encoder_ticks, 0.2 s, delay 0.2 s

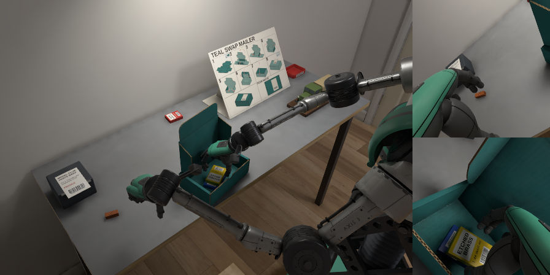R joints 63 -5 -87 56 28 -57 65, 542 146 53, 2 1 -100, 98 22 2, 64, tips 15 7 124, 24 86 126, 6 86 126, -10 40 64, -21 39 58. L joints 26 40 5 78 55 -69 -29, 562 444 162, 9 -3 -100, -96 28 -9, 81, tips 15 1 124, 24 -95 125, 7 -95 125, -10 -40 66, -21 -39 60. Torso joints 342. Base. Camera 85 839 919, 44 -61 -65, -81 -59 0
2764,1990,1053,2688,2364,1397,2786,64,15,7,124,24,86,126,6,86,126,-10,40,64,-21,39,58,2346,2502,2100,2934,2674,1259,1723,81,15,1,124,24,-95,125,7,-95,125,-10,-40,66,-21,-39,60,342,0,0,2048

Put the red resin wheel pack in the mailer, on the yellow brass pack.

2799,2061,1070,2858,2382,1296,2804,81,15,-1,124,24,95,126,6,95,126,-10,40,66,-21,39,60,2346,2502,2100,2935,2674,1258,1725,81,15,1,124,24,-95,125,7,-95,125,-10,-40,65,-21,-39,59,342,0,0,2048
